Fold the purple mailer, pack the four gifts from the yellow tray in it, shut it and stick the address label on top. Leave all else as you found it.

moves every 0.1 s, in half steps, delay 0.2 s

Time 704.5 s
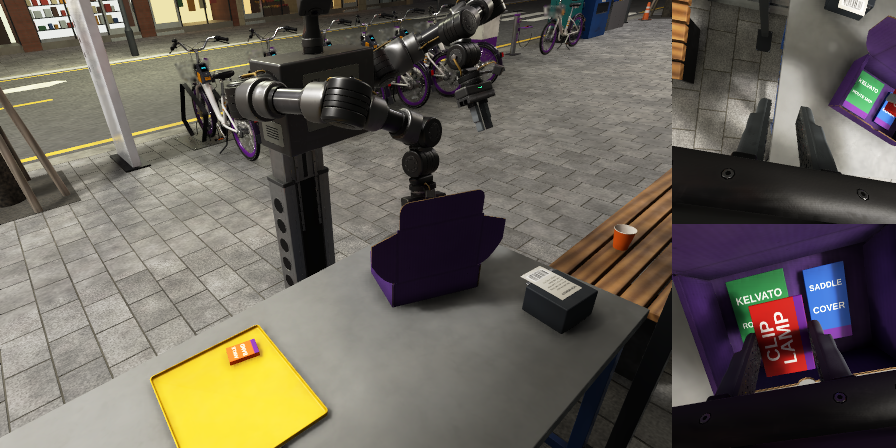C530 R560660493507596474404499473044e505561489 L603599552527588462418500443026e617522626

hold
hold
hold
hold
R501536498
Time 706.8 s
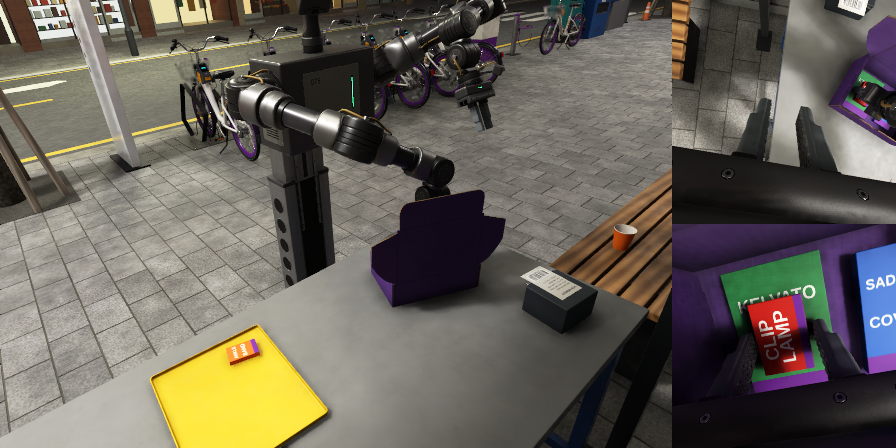C530 R561682493507596474404500473054e508581495 L603599552527588462418500443026e617522626

R500456500
R500414500
R501382498
R492386501500500500531
R454410498e468422460 Le499500502
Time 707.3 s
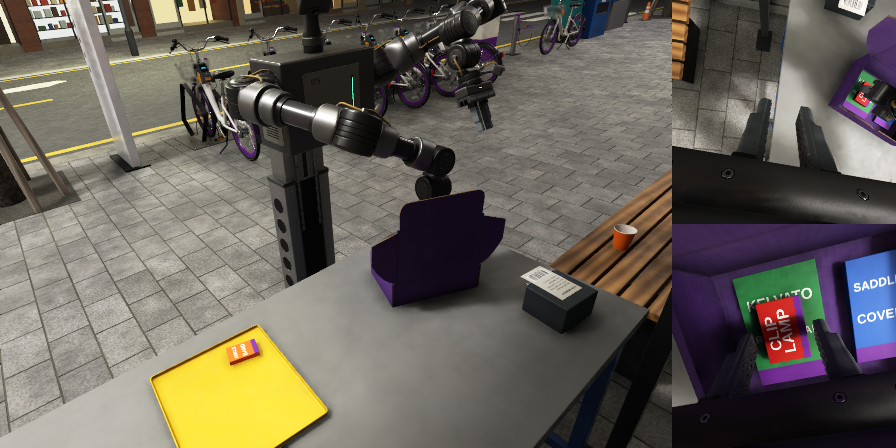C530 R561666493508596474404500473054e507572491 L603599552527588462418500443026e617522626

R409438496500498500500e450422445
R371468485e429440429
R359486475502496501500e415464423
R356500460502496501500e401484419
R359504447502496501500e390494420
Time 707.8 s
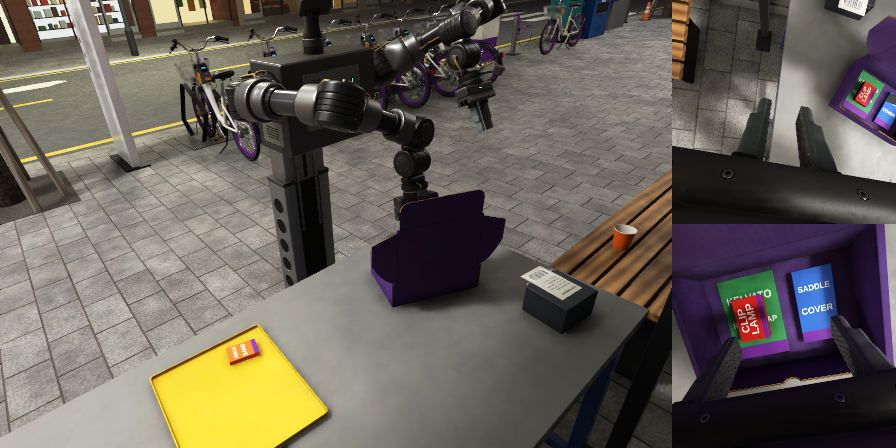C530 R537655490508596474404500471085e494557478 L603599552527588461418500443026e617522627

R364508435
R369506429502496501500
R370508424
R374506423499496502500
R376508421499496502500
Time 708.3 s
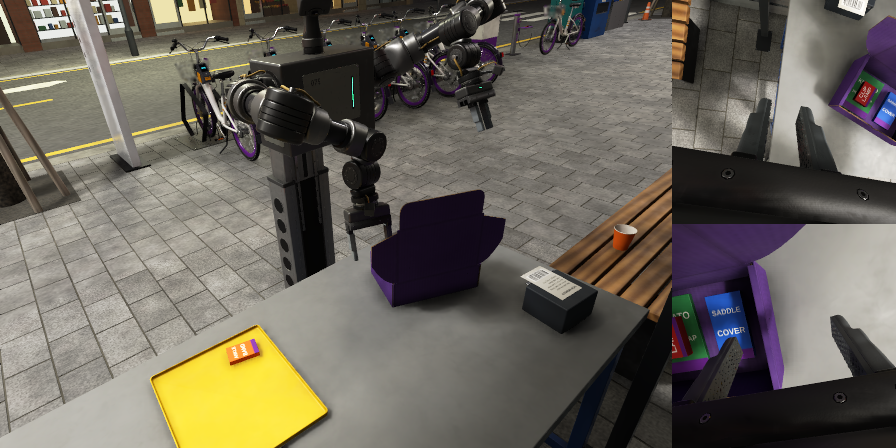C530 R508656476509596474405500468085e463556461 L603599552527588462418500443026e617522626

R377508420500496500500
R377508417500496500500
R377508417500496500500
R378508415
R378510415500496500500
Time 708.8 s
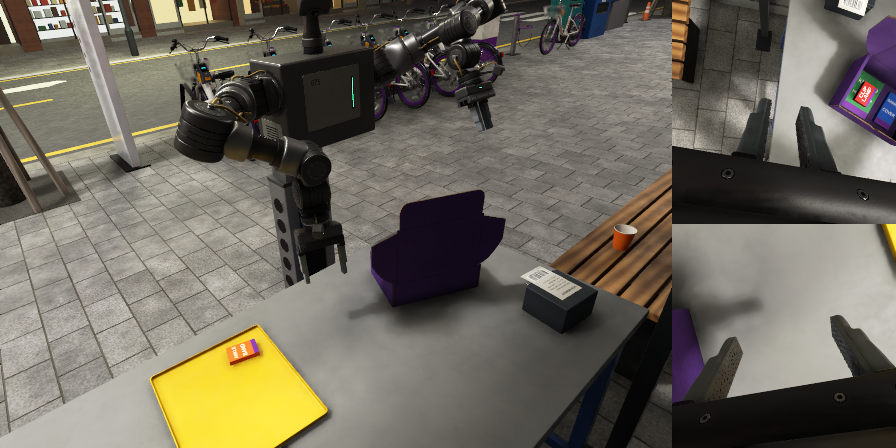C530 R475658456510596475406500465085e422560456 L603599552527588462418500443026e617522626

R379512414500496500500
R381514418500496500500
R378518415499496502500
R385526419
R402552430
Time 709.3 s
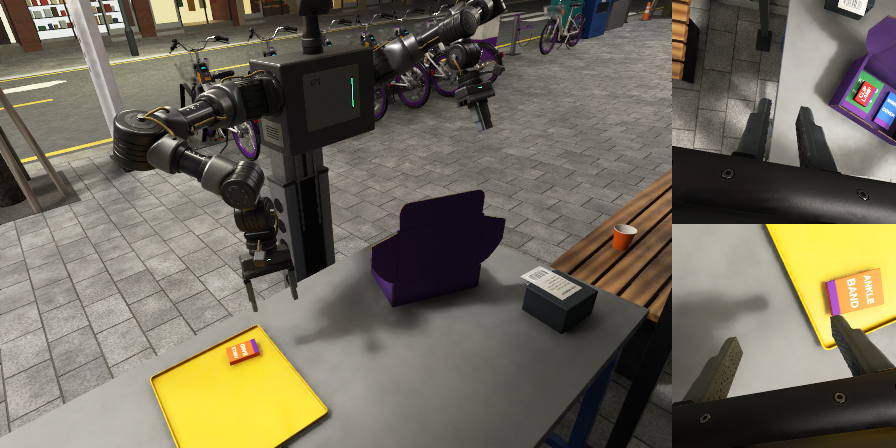C530 R446661436510596475408500462085e388565466 L603599552527588462418500443026e617522626

R428572449498498499500
R458560472
hold
R501504498
hold
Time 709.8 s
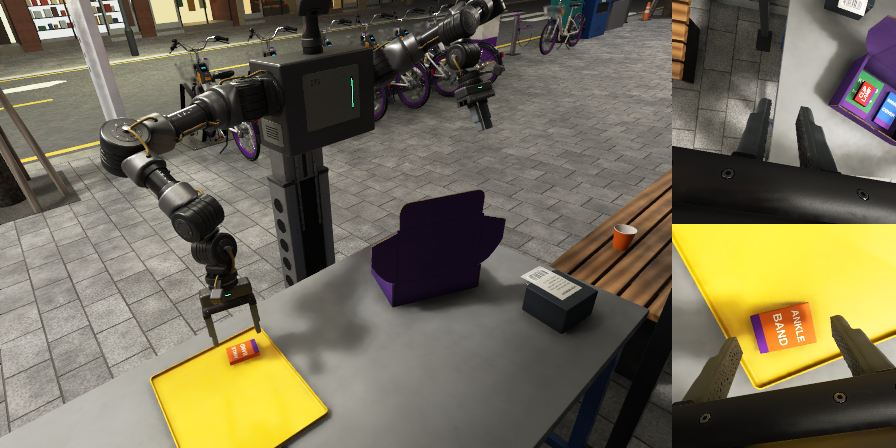C530 R432673427511596475408500461085e381570471 L603599552527588462418500443026e617522626

hold
hold
hold
R503500500
R504500501
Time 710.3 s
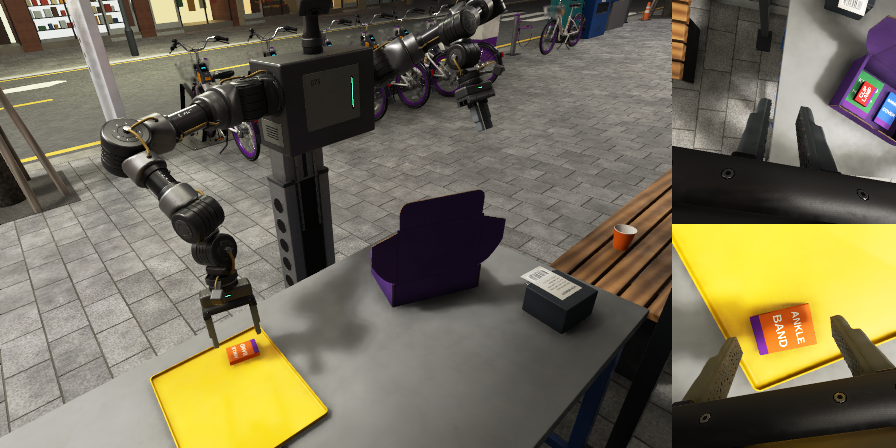C530 R433673427511596475408500461085e381570471 L603599552527588462418500443026e617522626

hold
hold
hold
R500522503500498500500
R502544507500496500500
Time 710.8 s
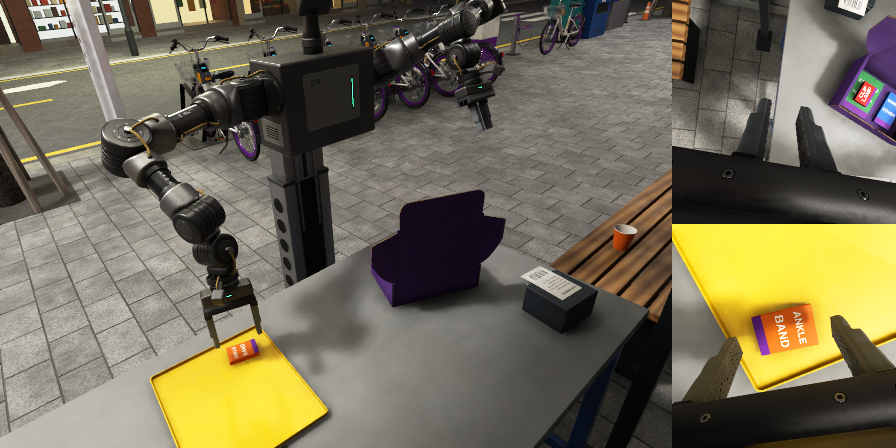C530 R433673427511596475408500461085e382570470 L603599552527588462418500443026e617522626

R502552507
R500542503
R499528502
R499518502
R500510500
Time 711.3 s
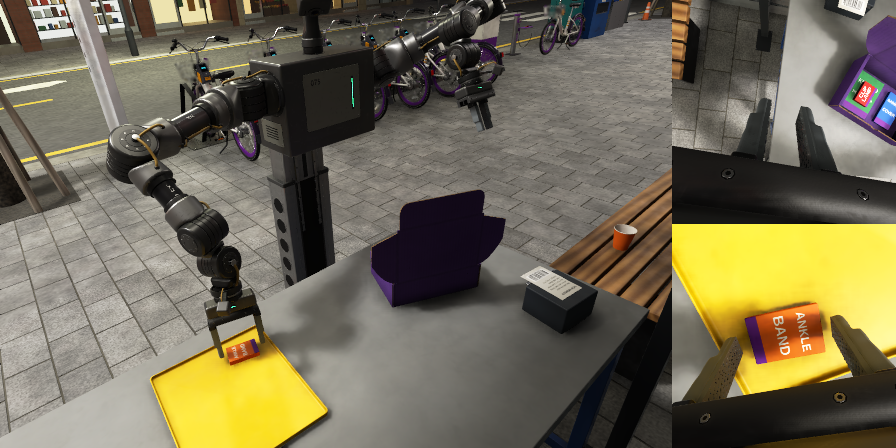C530 R434683428511596475409500459085e385573469 L603599552527588462418500443026e617522626

hold
hold
R500498500500500500480
hold
hold
hold
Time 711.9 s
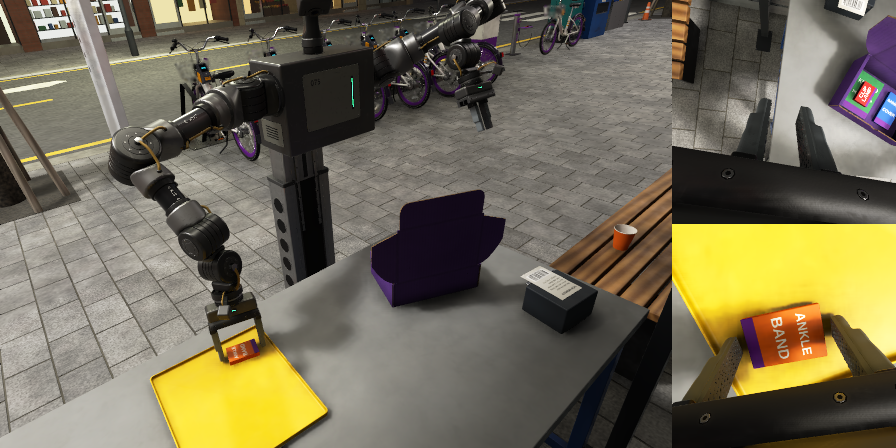C530 R433683428511596475409500459085e386574468 L603599552527588462418500443026e617522626

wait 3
R500500500500500500496
hold
hold
R524460518
R553424537500502500500
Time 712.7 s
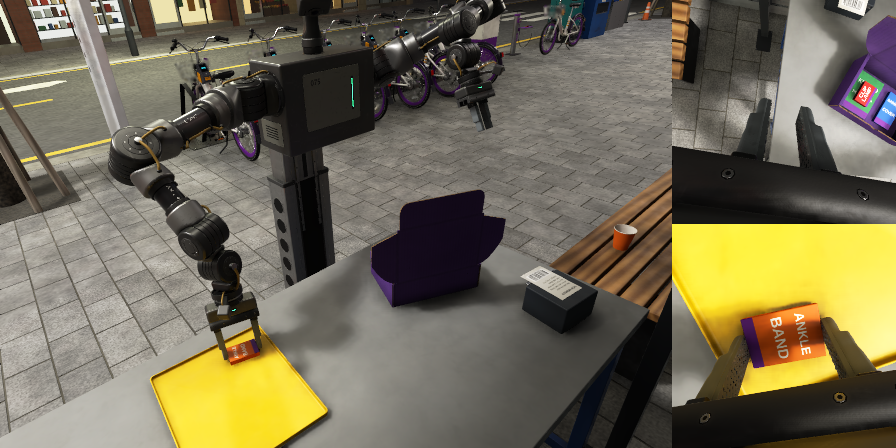C530 R434683428511596475409500460068e386574468 L603599552527588462418500443026e617522626

R587418558500504500500
R607440572502504501500
R622458582502504501500e596484458
R626466583500504500500e617480455
R625470584500506500500
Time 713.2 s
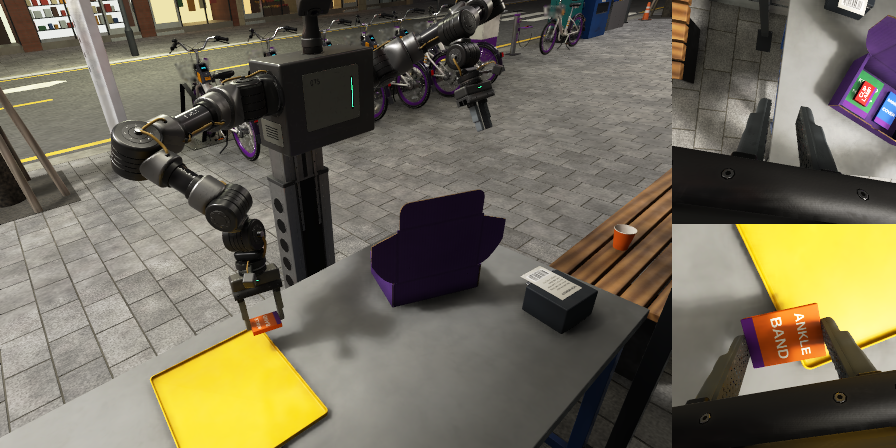C530 R457668443510596475407500462068e394569464 L603599552527588462418500443026e617522626

R624472586500506500500
R625474587500506500500
R624474586e671484487
R626474583502506501500e679480502
R625476582502506501500e678472519
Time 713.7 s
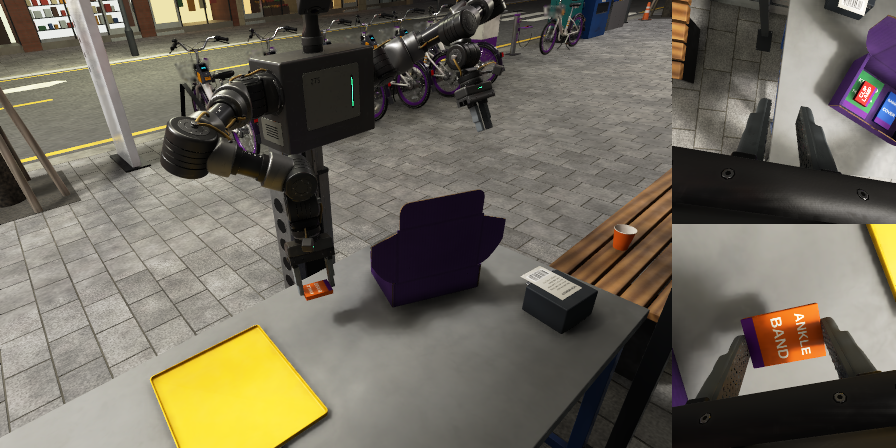C530 R484662461510596474406500466068e429566455 L603599552527588462418500443026e617521626

R629476583500506500500e681462537
R628478581500506500500e669462551
R630482578e659478563
R632488573500504500500e645478573
R631512550500504500500e626494575
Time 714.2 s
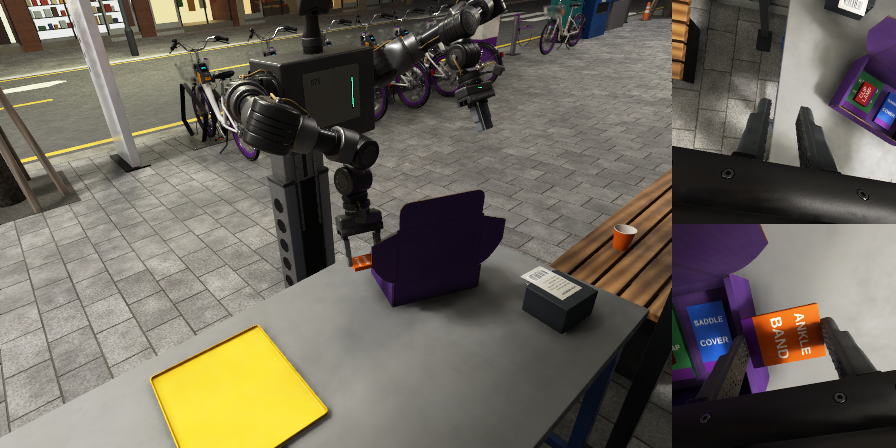C530 R518657481508596474405499470068e471559464 L603599552527588462418500443026e617521626

R619532527500504497500e595516564
R577530508
R534514500
hold
R496500499500500500500
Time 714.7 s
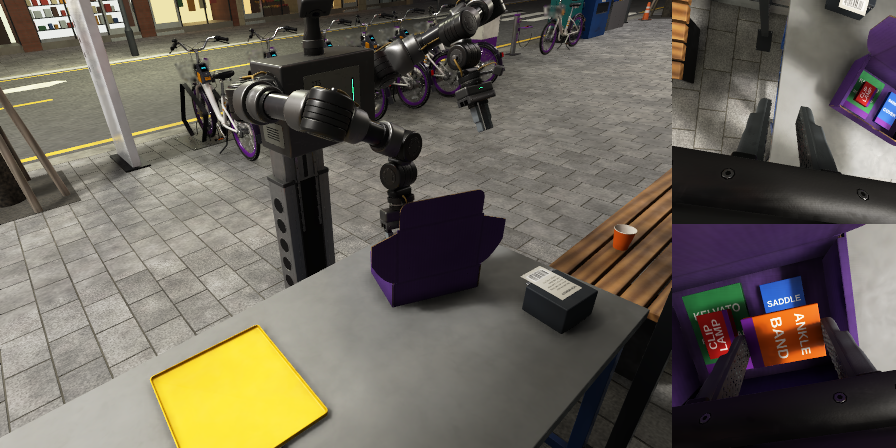C530 R538661486508596474404500472068e491561476 L604599552527588462418500443026e617522627

R497500500
hold
R500518500
R498552499
R497580500
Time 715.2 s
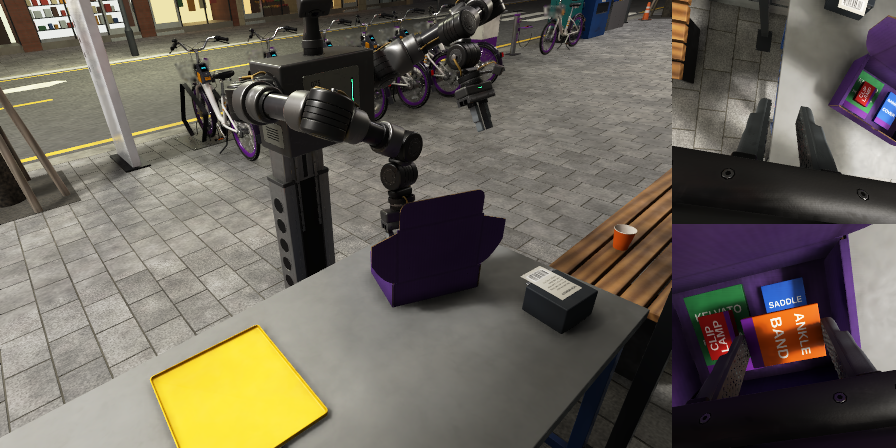C530 R538663486507596473404500473068e491561476 L603599552527588462418500443026e617522627

R498590499
R498576499
R500552500
R499526502500500500511
hold
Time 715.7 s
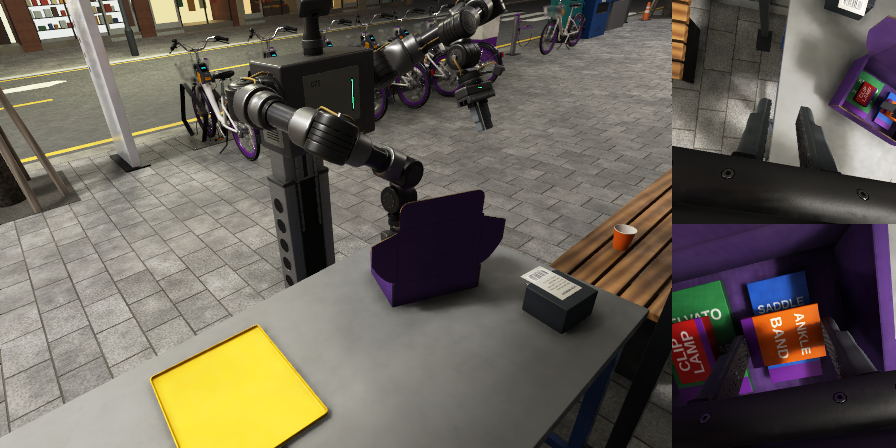C530 R538680486507596474404500473068e493575477 L603599552527588462418500443026e617522627

R500502500
hold
hold
hold
hold
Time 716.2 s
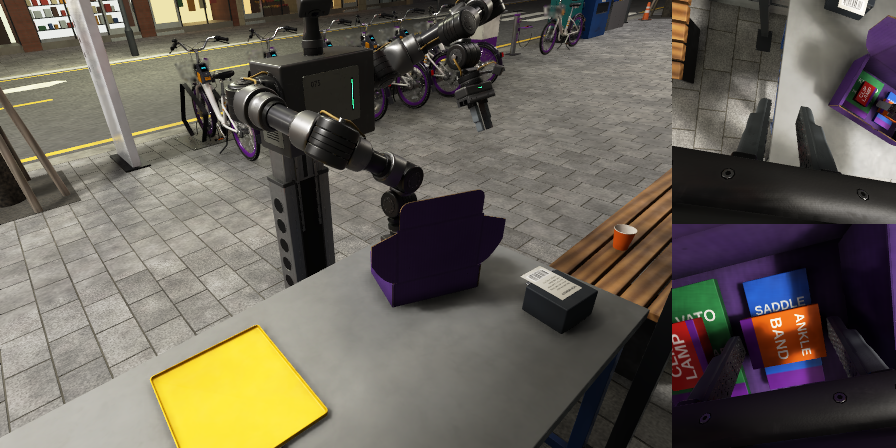C530 R538681486507596474404500473079e493576477 L603599552527588462418500443026e617522627

hold
hold
R497498500
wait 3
R500460500 L504468493493482518540
R500418500e496432492 L509438484486464535540
R500390500 L520430464483454545540
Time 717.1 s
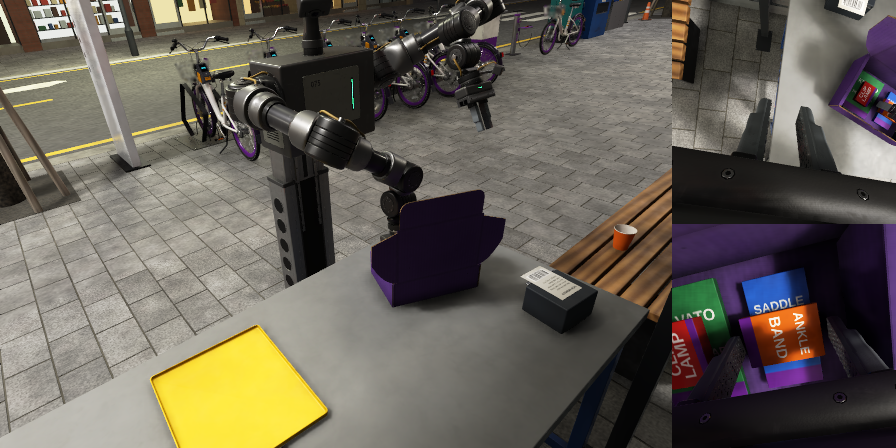C530 R537679486507596474404500473079e493575477 L603598551525589462420497440026e617522628

R497390503501504498500 L530446446481454547529
R496404507505514491500 L539472429481454547500
R494414510510526482489 L544494420483452548500
R489424517516534474500 L544512420483452548500
R485430518517538470500 L545524422481452547500e519546474
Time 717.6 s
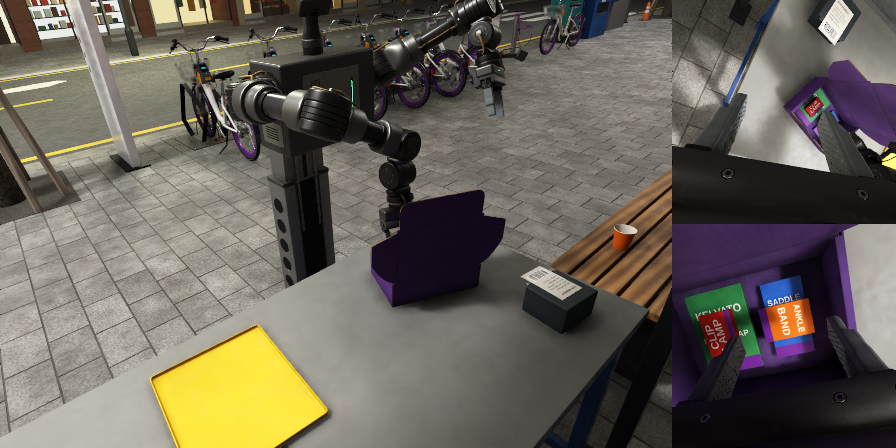C530 R537656487510596475403504478079e487557473 L609587540508589456452464420069e619526629

R474440506519542469500 L545532428480452546500
R465460492517542470500e412484455 L544536432481452544500
R467500480519542469500 L545542434481452547500
R476536479518540473500 L542546431481452547500
R486540486513528482500 L544552432481452547500
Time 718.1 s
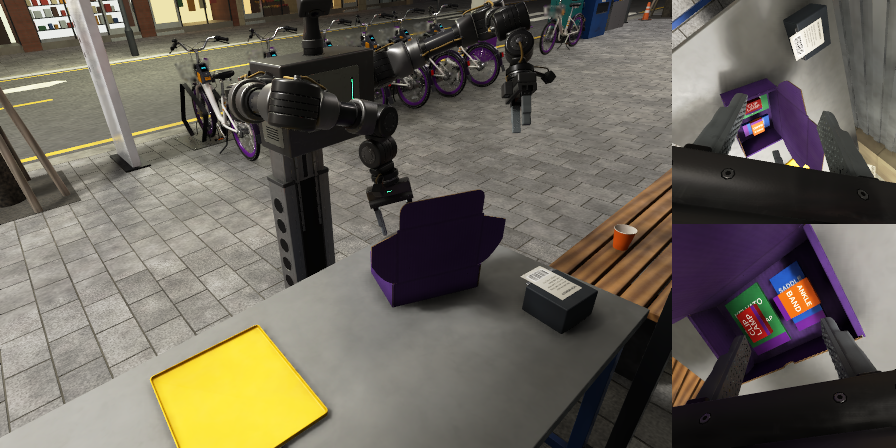C530 R531642488527595482405529512068e469552464 L620593522493583444504444417069e623538623

L541554435480452546500
L539560444480452546500
L534566453481452547500
L529574456481452547500e508580494
L522580461481452547500
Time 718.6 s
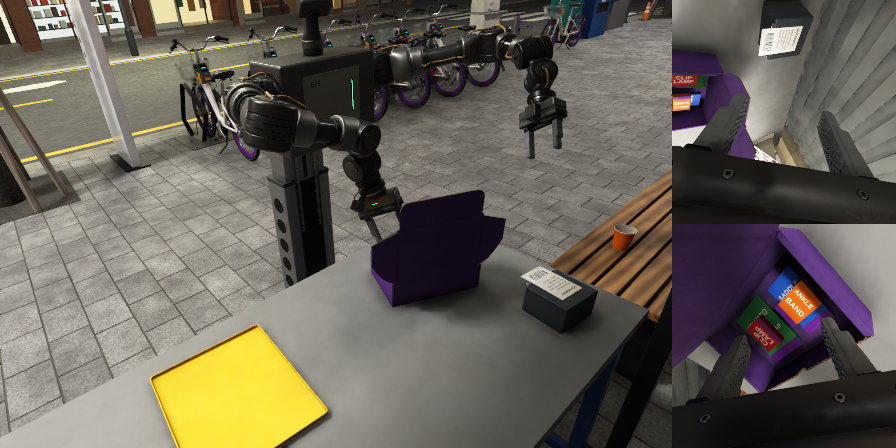C530 R529648486534592483412538529068e463559461 L630608506488568428561447440069e627557618

R498502499 L515586470481452547500
L510590482481450547500
L504592493480450546500
L500590500480452546500
L496592502481452547500
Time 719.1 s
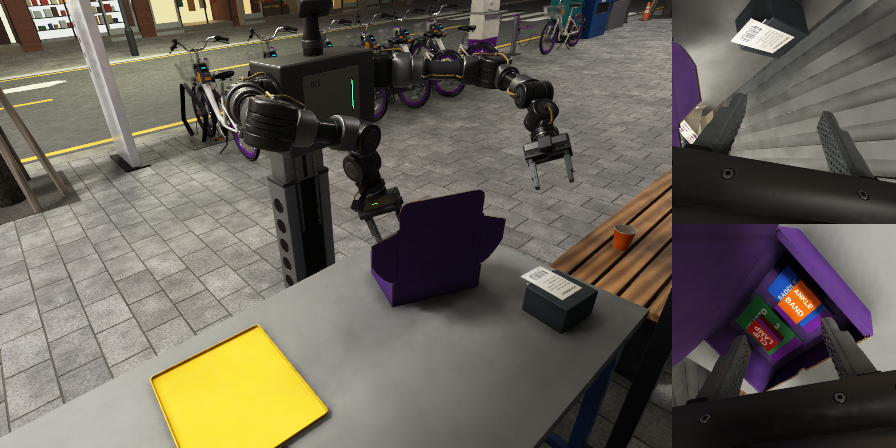C530 R529648486534592483412538529068e463559461 L634628499496554416594473478069e627578619

L497586500481456544500e482584509
L497558500488470529500e486552507
L499524502494486513500
L500502500
hold
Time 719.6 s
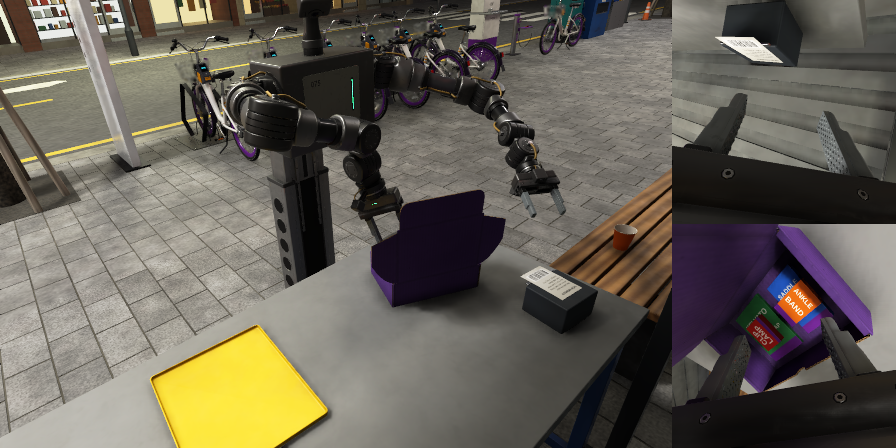C530 R529648486534592483412538529068e463559461 L634644499507544411600501508069e624594622

hold
R500496500 L500496500
R500484500e498484499 L500484500e500484500
R500472500e498474499 L500472500e500472500
R500470500e498472499 L499470502e500470500
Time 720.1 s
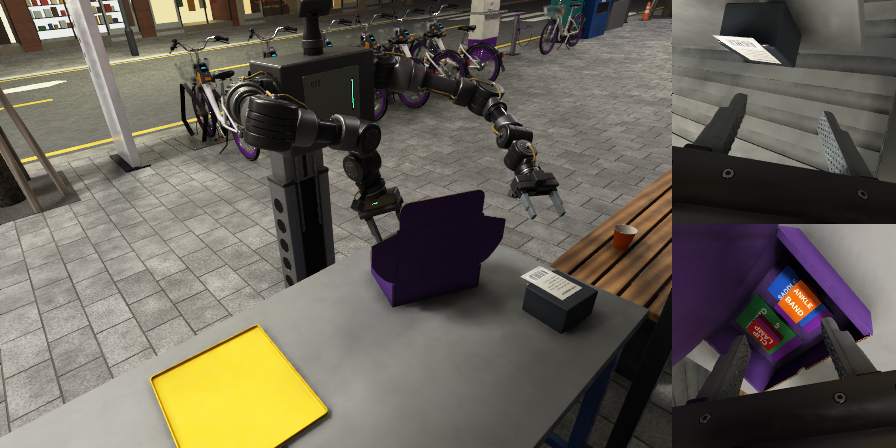C530 R529646486534592483412538529068e463558461 L634643499507544411600501509069e624594622

Re500484500
L500496500
hold
hold
hold
